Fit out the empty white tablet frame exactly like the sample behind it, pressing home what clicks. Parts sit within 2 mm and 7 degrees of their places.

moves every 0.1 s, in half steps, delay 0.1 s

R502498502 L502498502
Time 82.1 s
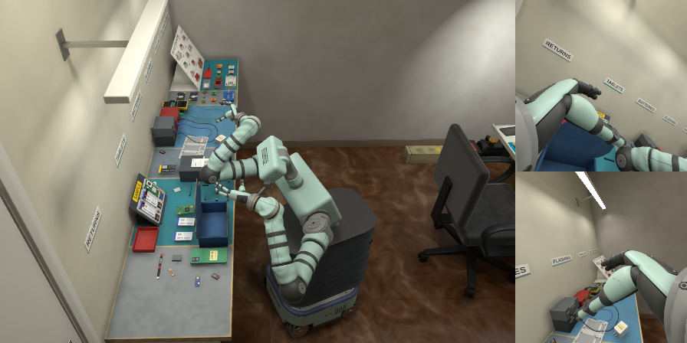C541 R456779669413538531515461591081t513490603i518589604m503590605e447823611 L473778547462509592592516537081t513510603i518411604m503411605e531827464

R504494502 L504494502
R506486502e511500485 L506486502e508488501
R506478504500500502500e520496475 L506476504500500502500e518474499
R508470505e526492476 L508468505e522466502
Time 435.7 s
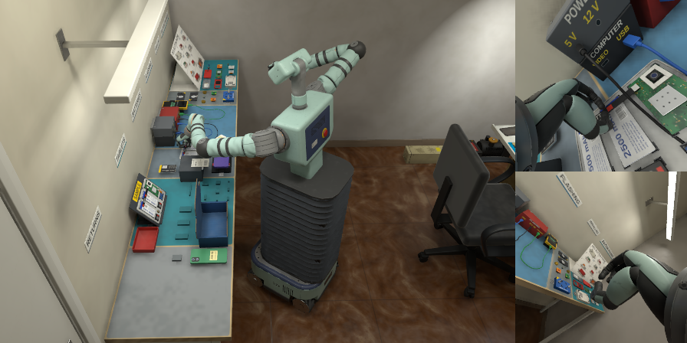C541 R520795787456583535422445531000t515530590i515549592m506537563e623742748 L402860703509600502600490502002t515473591i516455591m506462553e442803630

L501498499
hold
L500498497
L500498497
hold
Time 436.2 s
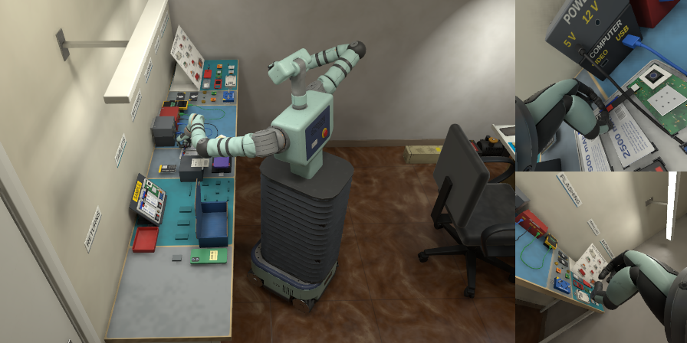C541 R520795787456583535422445531000t515530590i515549592m506537563e623742748 L402860703509600502600491502002t515473591i516455591m506462553e442803631

hold
L500498497t500497498i500502499
L500500497t499500500i500501500
Lt500501500i500499500
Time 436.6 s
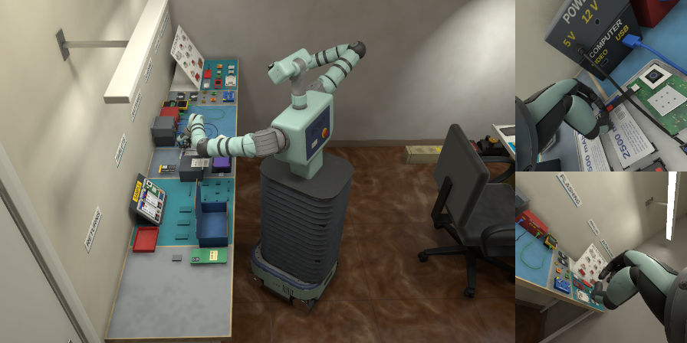C541 R520795787456583535422445531000t515530590i515549592m506537563e623742748 L402861703509600502600491502002t514473591i516455591m506462553e442803631

Lt500502500i500498500
Lt501503500i500497500
L503496497t500503500i499494500m500500502
L503490497t500499500m500500505
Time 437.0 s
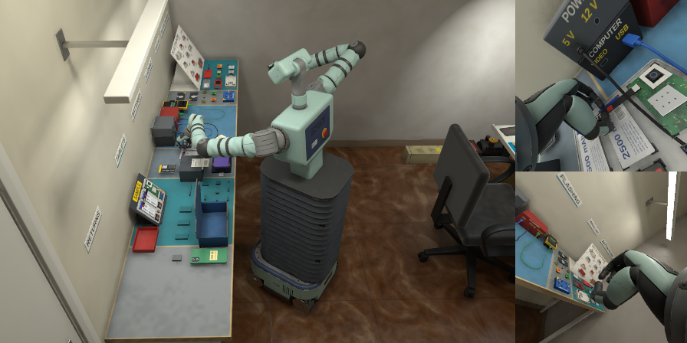C541 R520795787456583535422445531000t515530590i515549592m506537563e623742748 L402861703509600502600491502005t515476591i516453591m506462553e442803631

L500488497i499496500
L500490497m499500505
L500492497t500498500m499500505
Lm500501504
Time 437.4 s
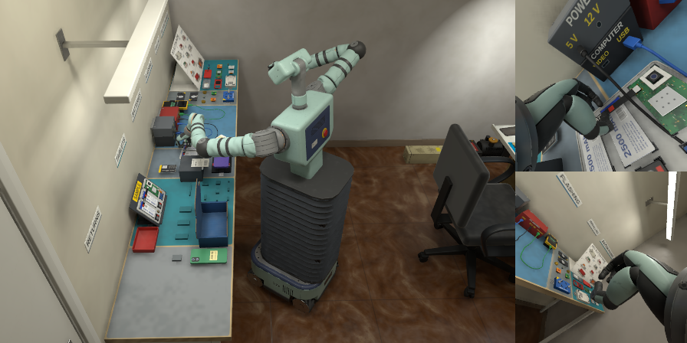C541 R520795787456583535422445531000t515530590i515549592m506537563e623742748 L402859703509600502600490502006t515474591i515448592m505463559e442802630

hold
hold
L501496499501514501500t500501500i500499500m500500501
L501496499503530503500
L503498497501534501500
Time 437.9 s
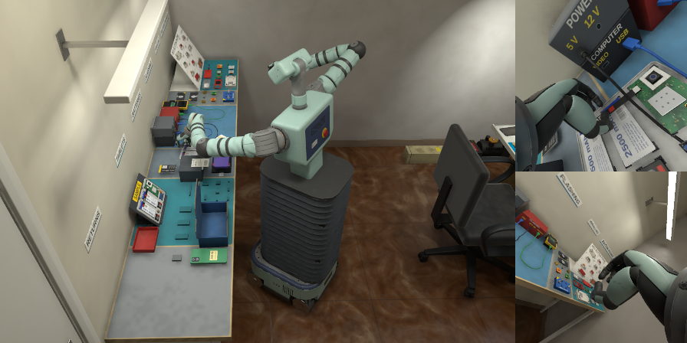C541 R520795787456583535422445531000t515530590i515549592m506537563e623742748 L402859703509600501600491498005t515473591i515448592m506464562e441802629

L502498496501534501500
L501496499503534503500
L500496500501534501500
L501498499501534501500
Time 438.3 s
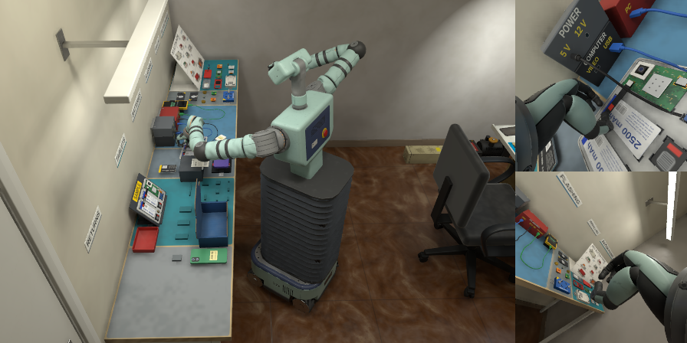C541 R520795787456583535422445531000t515530590i515549592m506537563e623742748 L402859703507600500595493468006t515474591i515447592m505464562e439803623

L500498497501534501500
L501496499503534500500e494492484
L501496499504532502500
L501496499503532503500
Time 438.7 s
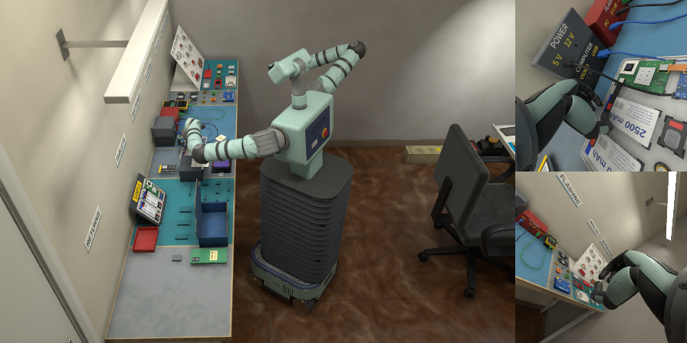C541 R520795787456583535422445531000t515530590i515549592m506537563e623741748 L402859703506600499583495445006t515474591i515447592m505464562e438802618

L500498497501534501500
L501498499501534501500
L501496499501534501500
L501496499501534501500
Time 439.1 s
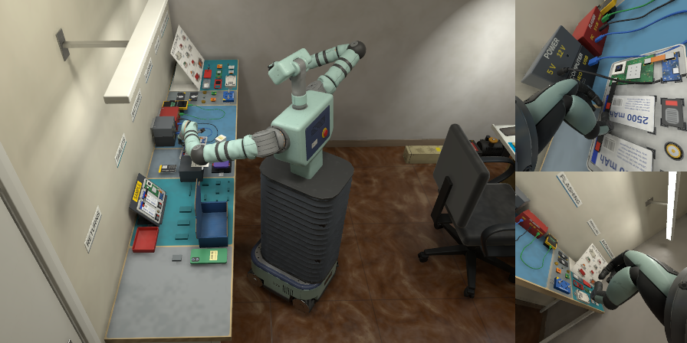C541 R520795787456583535422445531000t515530590i515549592m506537563e623741748 L402859703504600499569496427006t515474591i515447592m505464562e438801616

L501498499501534501500
L501498499501534501500
L501498499503534503500
L501498499503534503500
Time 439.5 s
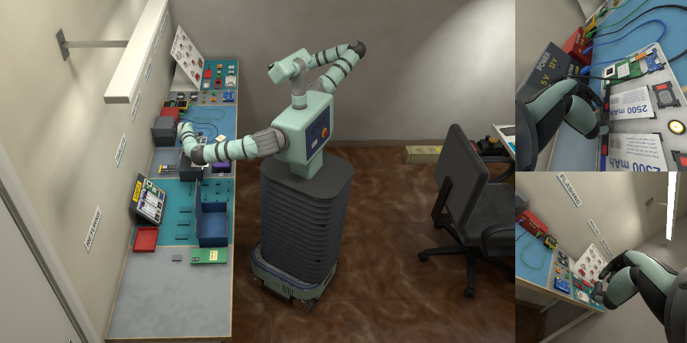C541 R520795787456583535422445531000t515530590i515549592m506537563e623741748 L402859704502600499545498411006t515474591i515447592m505464562e437802616

L501496499501534501500
L501496499501534501500
L503498500501534501500
L504498499501534501500
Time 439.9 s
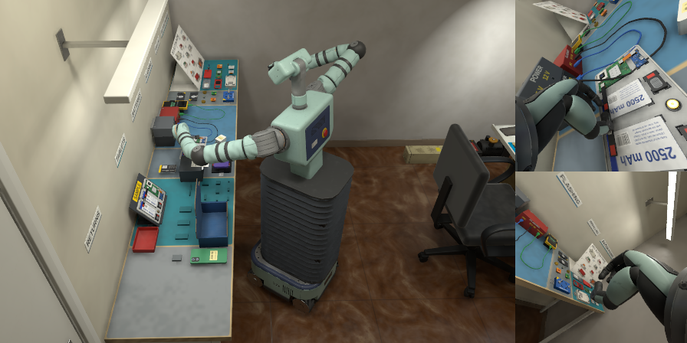C541 R520795787456583535422445531000t515530590i515549592m506537563e623741748 L402859704501600500520500402006t515474591i515447592m505464562e438803618

L503498497501532501500
L501500499501520501500
L500504497
L500502497500496500500
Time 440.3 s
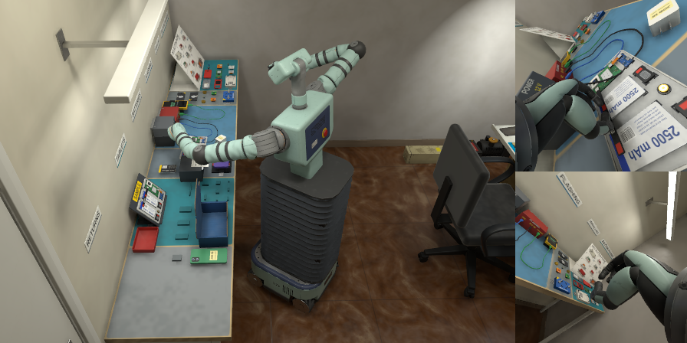C541 R520795787456583535422445531000t515530590i515549592m506537563e623741748 L403860704500600501501501400006t515474591i515447592m505464562e439804620

L501500499500490500500
L501502499
L500504497
L500510497t500501500
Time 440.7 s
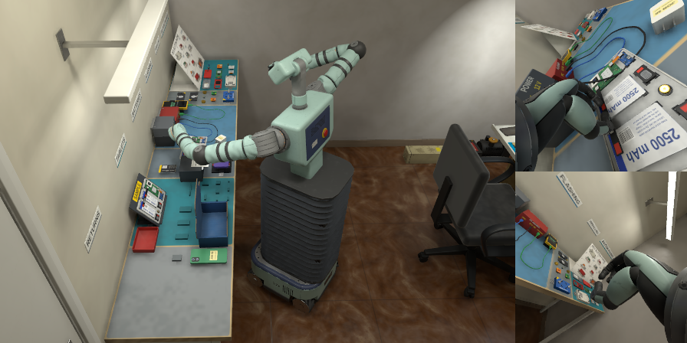C541 R520795787456583535422445531000t515530590i515549592m506537563e623741748 L403861704500600501506501400006t515474590i515447591m505464562e439804620

L500514497
L502518496i499499501
L502520496i499499502
L500526497i499499502
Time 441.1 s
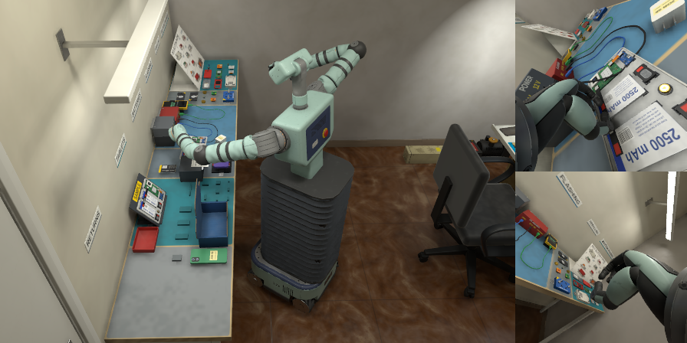C541 R520795787456583535422445531000t515530590i515549592m506537563e622742748 L403861704500600501506501400006t514474589i515447590m505464562e440805620

L500530497t500497500i500502500m500500499
Lt501493499i501505499m500500497
Lt501490497i501509497
L500528494t502489497i502510497m500500497
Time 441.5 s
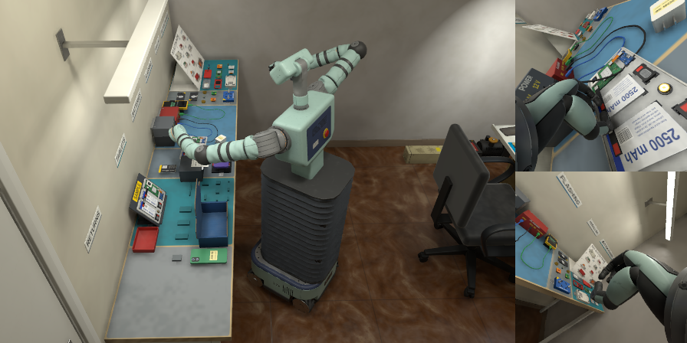C541 R521795787456583535422445531000t515530590i515549592m506537563e622742748 L403862705500600502506502400003t514472587i515448588m505463560e440805621

L500524492i501508499m500500497
L500512492t501497501i500503502
L502502490t500501502i499500503m500500497
L500492492t500504503i499498504
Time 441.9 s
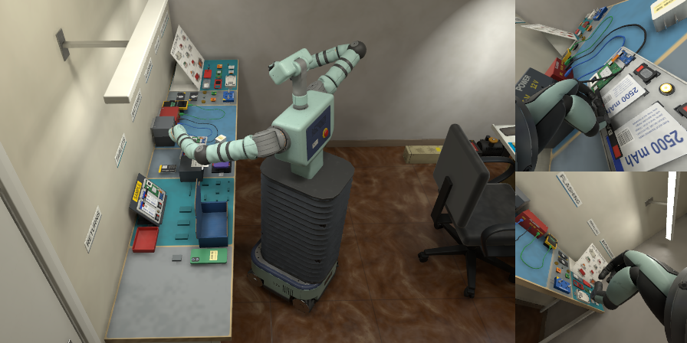C541 R520795787456583535422445532000t515530590i515549592m506537563e622742748 L403862705500600501506501400000t515464586i516454586m506463557e440805620

L502484493t500505502i499497503m500500497
L502476496t499508503i498492504m500499504
L500472497i499494502m500499506
L497472497m500500505
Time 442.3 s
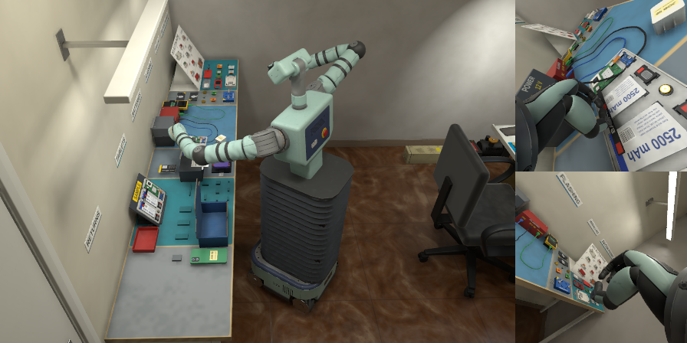C541 R520795787456583535422445531000t515530590i515549592m506537563e623741748 L402859704500600501506501400003t515471589i515448591m506463557e439803619

L495476497t500502501m500500504
L495484497e496486504
L496492498
hold
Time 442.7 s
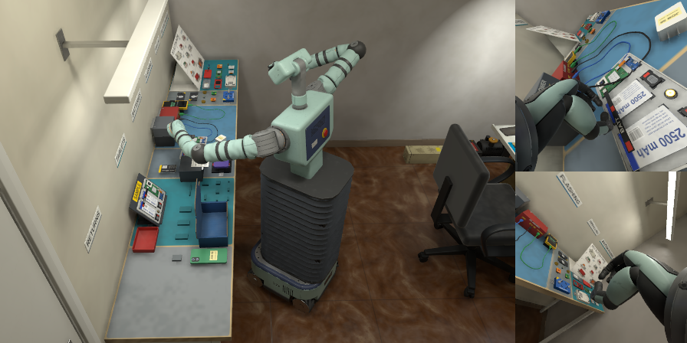C541 R520795787456583535422445531000t515530590i515549592m506537563e623741748 L401855704500600501506501400007t514474590i515446592m506463562e438801619

hold
L502496496
hold
L503494497t500503500i500498500
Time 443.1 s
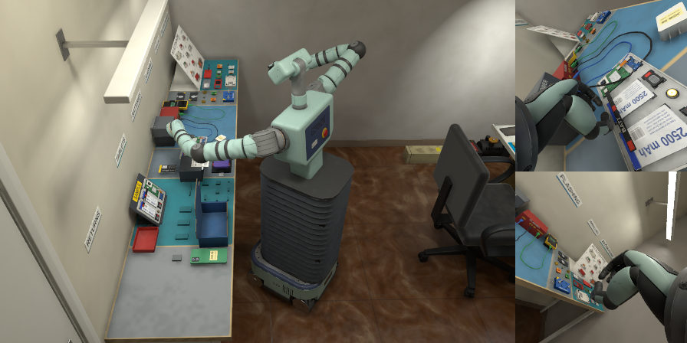C541 R520795787456583535422445531000t515530590i515549592m506537563e623741748 L401855704500600501506501400007t514474591i515446592m506463562e438800619

L507476496t499508500i499492500
L512452492t499513501i499487500
L526436487t497512501i498488500
L542428481t498508500
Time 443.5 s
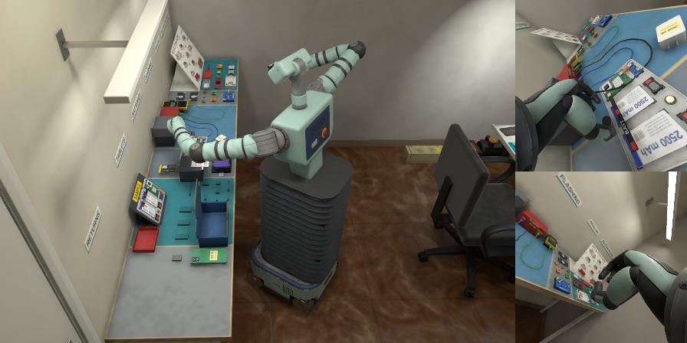C541 R520795787456583535422445531000t515530590i515549592m506537563e623741748 L404846703500600501506501400024t513486591i513435592m506463562e435796614

L551426479
L554428476t500502499
L548436479t501501500
L536448484
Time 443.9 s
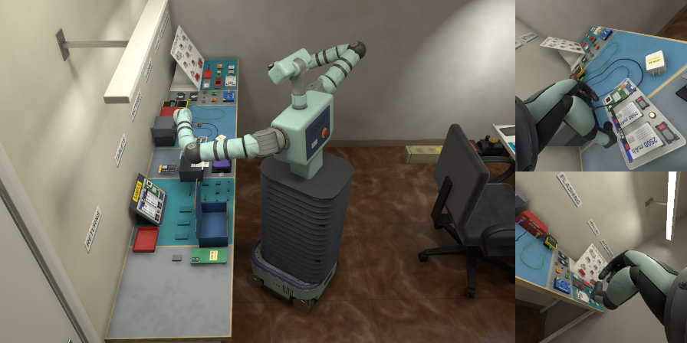C541 R520795787456583535422445531000t515530590i515549592m506537563e623741748 L415831699499600501506501400029t512489591i513432592m506463562e433788604

L522468491
hold
hold
hold
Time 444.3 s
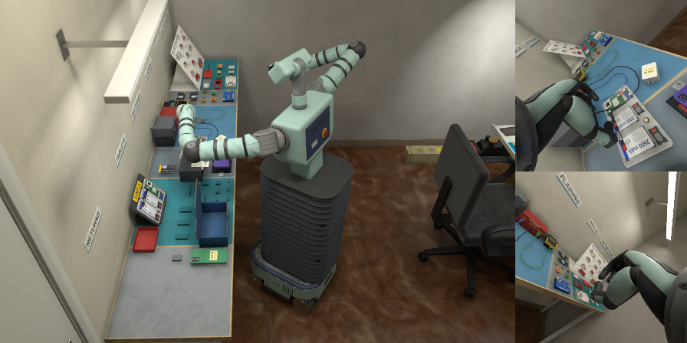C541 R520795787456583535422445531000t515530590i515549592m506537563e623742748 L417827698500600501506501400030t513490591i513432592m506463562e433786603

Rt500497500i500503500
Rt500491502i499508500
Rt499486501i498513499
Rt499488501
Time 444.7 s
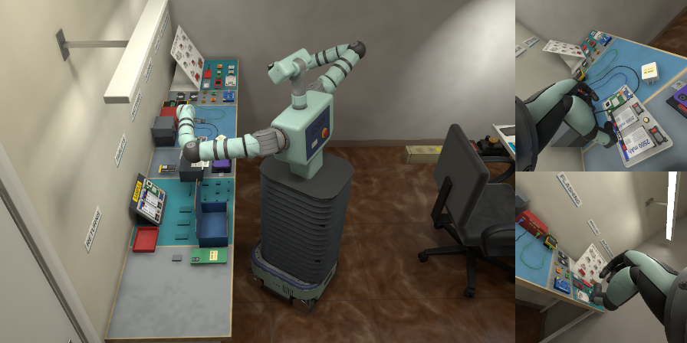C541 R520795787456583535422445531012t514522592i514557592m506537563e623741748 L417827698500600501506501400030t513490591i513432592m506463562e433786603

hold
Rt500498499
Ri500501500
Rt500500499
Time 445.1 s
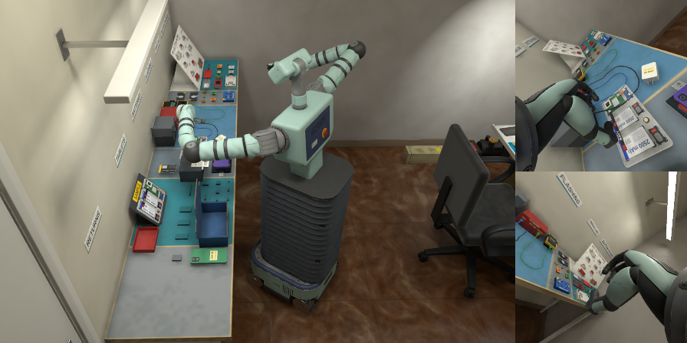C541 R520795787456583535422445531021t514516591i514563591m506537563e623741748 L417827698500600501506501400030t513490591i513432592m506463562e433786603

hold
hold
hold
hold
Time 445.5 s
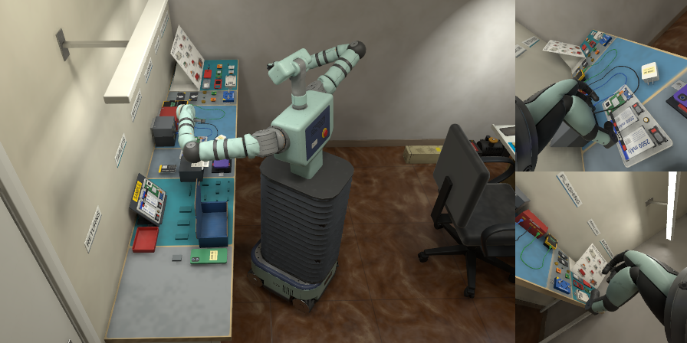C541 R520795787456583535422445531021t514516590i514563591m506537563e623741748 L417827698500600501506501400030t513490591i513432592m506463562e433786603

hold
hold
hold
hold
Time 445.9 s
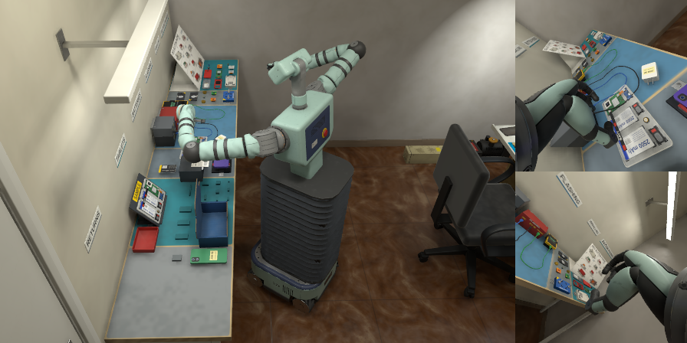C541 R520795787456583535422445531021t514516590i514563591m506537563e623741748 L417827698500600501506501400030t513490591i513432592m506463562e433786603

done
